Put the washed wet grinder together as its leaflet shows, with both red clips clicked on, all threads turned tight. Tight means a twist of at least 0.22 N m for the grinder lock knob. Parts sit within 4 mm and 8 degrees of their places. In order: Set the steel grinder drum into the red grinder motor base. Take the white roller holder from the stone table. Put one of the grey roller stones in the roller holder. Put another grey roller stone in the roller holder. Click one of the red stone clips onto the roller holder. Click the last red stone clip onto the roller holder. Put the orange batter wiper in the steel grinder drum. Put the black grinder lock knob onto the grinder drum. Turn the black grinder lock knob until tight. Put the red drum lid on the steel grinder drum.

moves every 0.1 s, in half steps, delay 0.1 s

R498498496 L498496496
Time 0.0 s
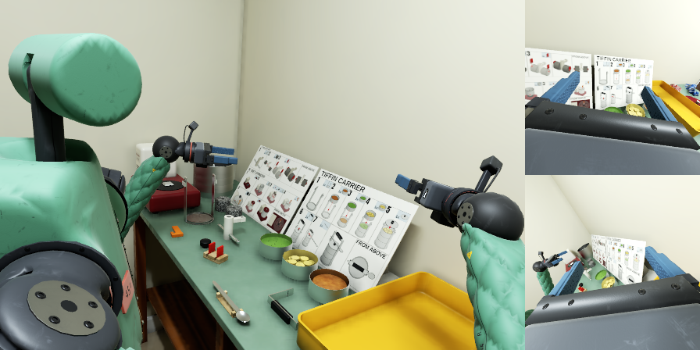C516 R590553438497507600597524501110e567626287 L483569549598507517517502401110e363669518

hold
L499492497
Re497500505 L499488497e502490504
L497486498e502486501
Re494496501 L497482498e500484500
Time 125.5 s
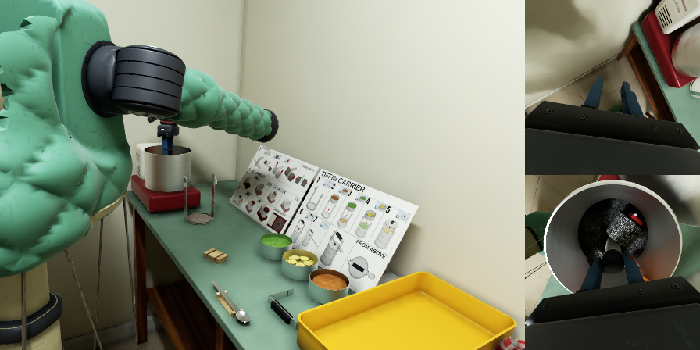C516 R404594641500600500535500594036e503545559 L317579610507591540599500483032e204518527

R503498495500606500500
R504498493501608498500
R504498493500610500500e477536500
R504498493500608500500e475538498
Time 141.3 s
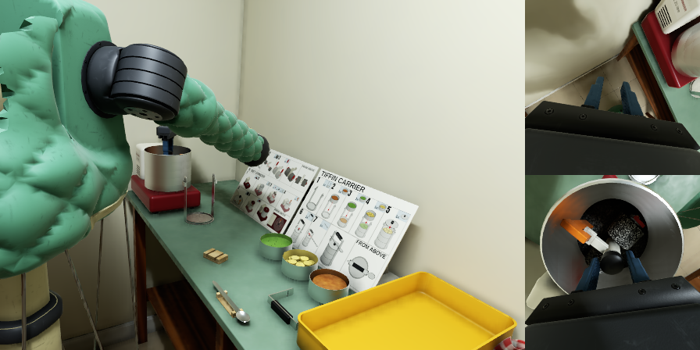C516 R405595640501600500492500400047e496563555 L318579610507591540599500483032e204518527

R501498498500456500500
R502496497500418500500
R502494497500394500500e500472512
R502496497500388500500
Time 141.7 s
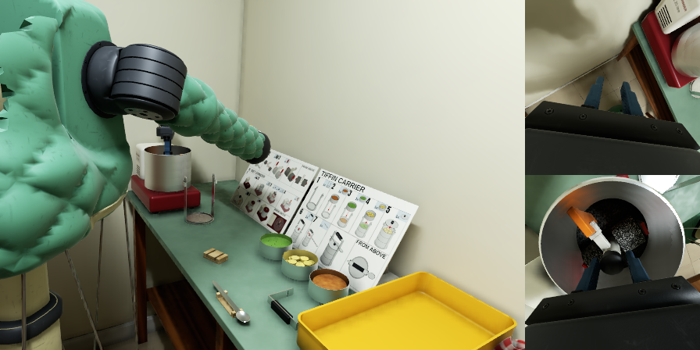C516 R405595640501600500533500406047e498559556 L317579610507591540599500483032e204518527

R502498497500386500500
R502496497500388500500
R501496498499388502500
R501494498499388502500
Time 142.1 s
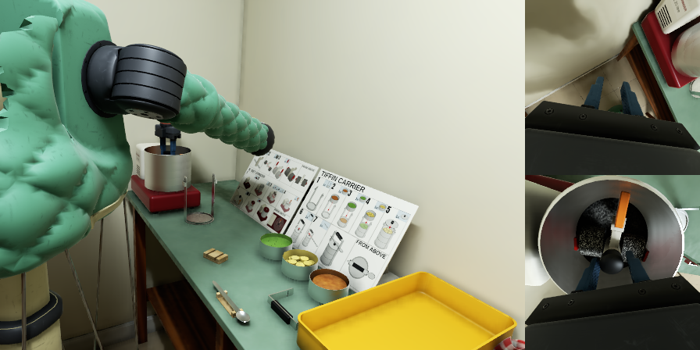C516 R405595640501600501593499463047e501551558 L318579610507591540599500483032e204518527

R502496497500398500500
R501496498500410500460
R500498496500446500460
R502496497500482500460
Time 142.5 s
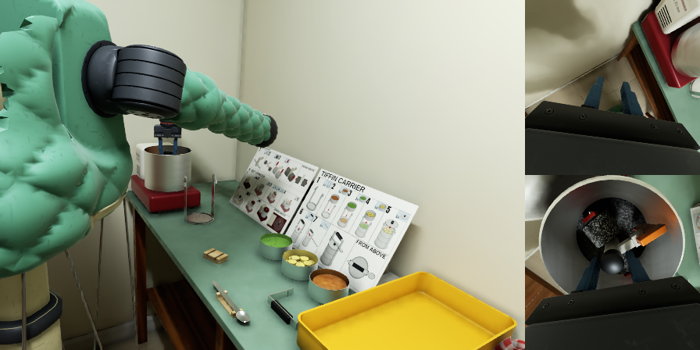C516 R405595640500600500595500532047e502546559 L317579610507591540599500483032e204518527

R502496497500498500460
R501496498500500500490
R501496498500500500490
R501496498500506500490
R501496498502536501500
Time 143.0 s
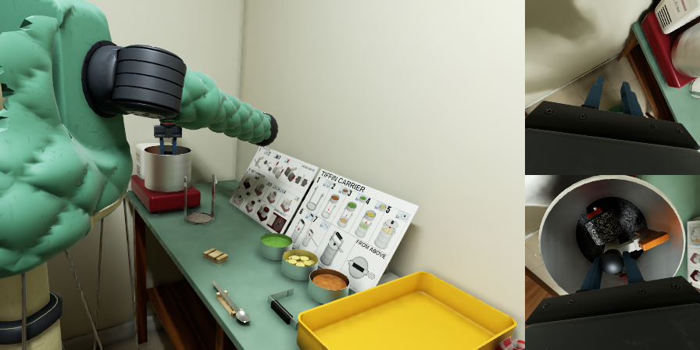C516 R405595640501600500594499535036e502546559 L318579610507591540599500483032e204518527

R502496497502570501500
R503496495500588500500
R502496497500596500500
R502496497500596500500e474534500
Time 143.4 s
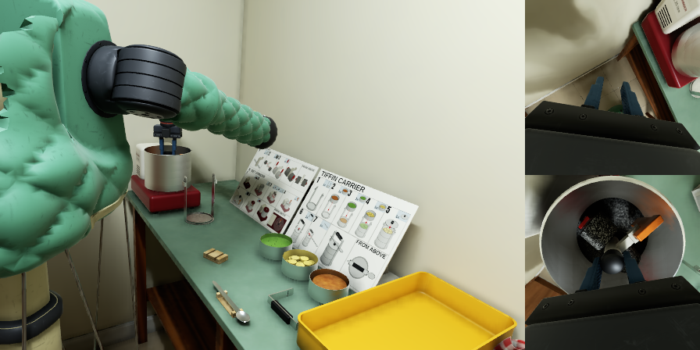C516 R405595640500600500599500485037e501550558 L317579610507591540599500483032e204518527

R502498497500594500500
R502498494500596500500
R502498497499596497500
R504498498500594500490
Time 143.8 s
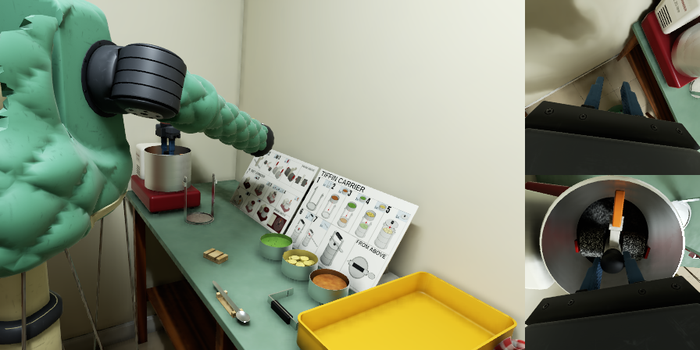C516 R404595640500600500566500425037e499557557 L317579610507591540599500483032e204518527

R504498498500596500462
R503498495500586500500
R503500495501574498500
R503498495500548500500
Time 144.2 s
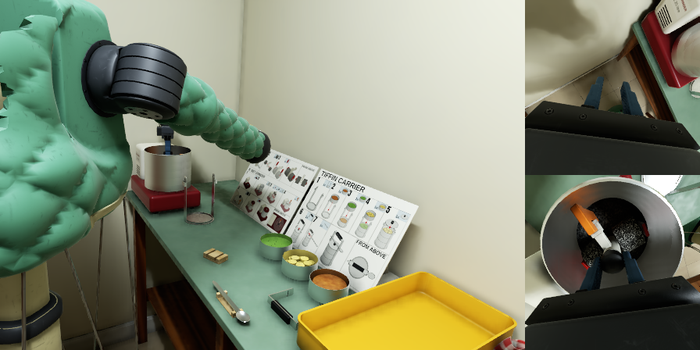C516 R405595640500600500507500400038e496562555 L317579610507591540599500483032e204518527

R502498494500518500500
hold
R500498496
hold
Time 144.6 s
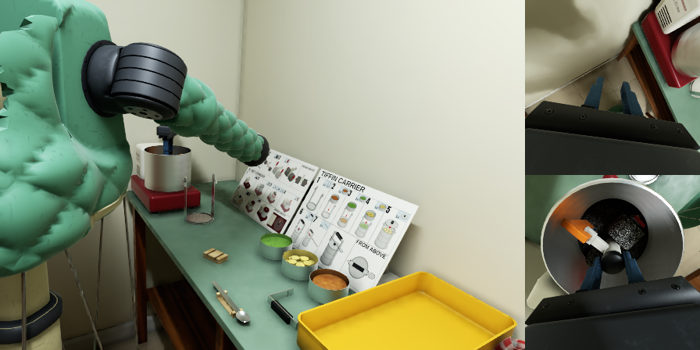C516 R405595640501600500492500400037e496563555 L318579610507591540599500483032e204518527

hold
R500498496500500500519
hold
hold
hold
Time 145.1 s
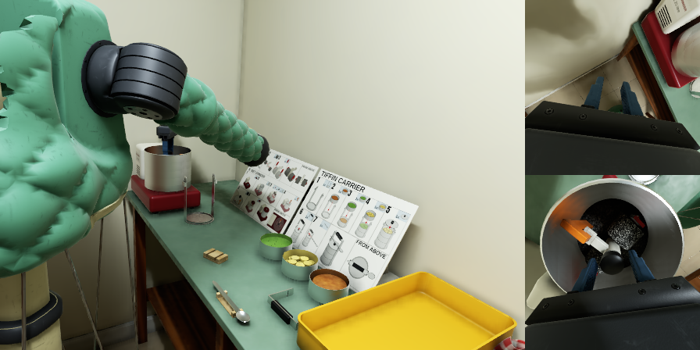C516 R405595640501600500492500400056e496563555 L318579610507591540599500483032e204518527

R499480497
R499450497
R502430497e501444524
R502426497e506426528
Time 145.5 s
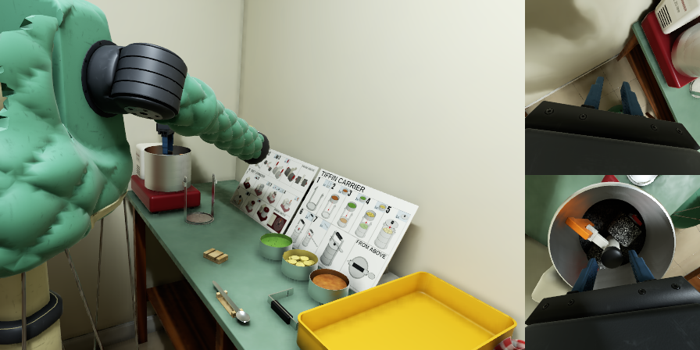C516 R404587640501600500492500400056e497557557 L317579610507591540599500483032e204518527

R504444498e503440521
R502474497e494472513
hold
hold
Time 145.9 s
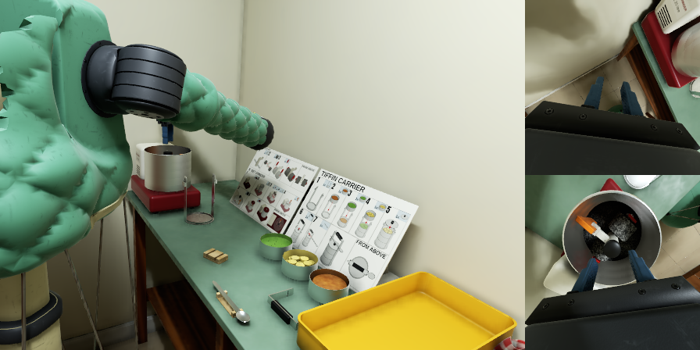C516 R405580640501600500492500400056e499550559 L317579610507591540599500483032e204518527

hold
B498501496
B494504483
B488509466
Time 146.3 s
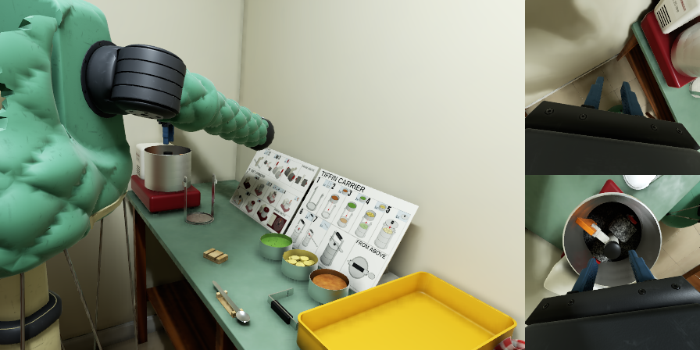C516 R408581639501600500490500400056e501550556 L320579611508591540598500481032e205518530

B482514451
B478516441
B477517436
B478516440
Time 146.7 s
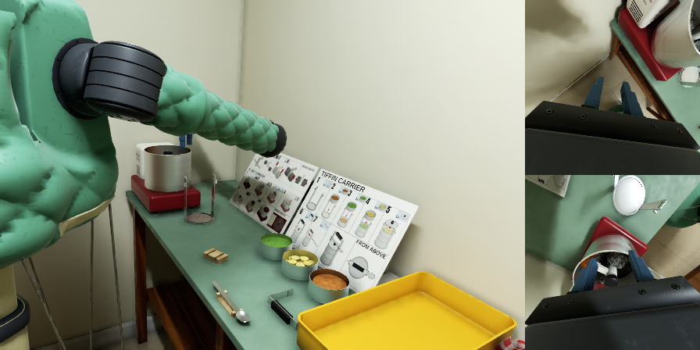C516 R432580625501600500474500404056e510550528 L341579612514591538594500465032e213518552

B481514446
R502500501 B485511459
B492506477
hold
